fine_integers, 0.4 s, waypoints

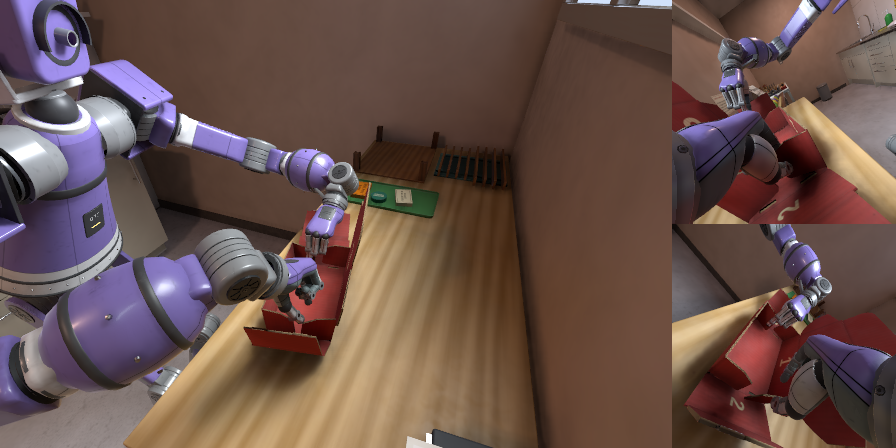R 557 -111 929, 25 -1 -97, 10 99 1, 13, tips 16 26 124, 16 66 125, 6 43 73, -10 40 66. L 514 93 857, -15 -34 -93, 10 93 -36, 0, tips 15 -41 123, 16 -53 125, 7 -45 63, -10 -43 54. Base. Camera 691 -450 1372, -16 79 -59, 98 19 -2
55746,-11056,92856,1512,28851,-25,1344,1555,2592,12379,1604,6562,12470,590,4310,7303,-996,4019,6556,51401,9255,85742,-1848,-29554,5425,0,1492,-4119,12334,1649,-5275,12508,662,-4547,6253,-978,-4328,5409,0,0,0

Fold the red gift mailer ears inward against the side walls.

56292,-11079,92567,-265,28640,98,792,1554,3198,12292,1600,6106,12381,582,4398,7364,-981,4017,6465,51393,9357,84769,-1745,-29303,5468,0,1941,-6919,10968,2279,-2323,10862,661,-4546,6239,-1003,-4239,5594,8,16,1
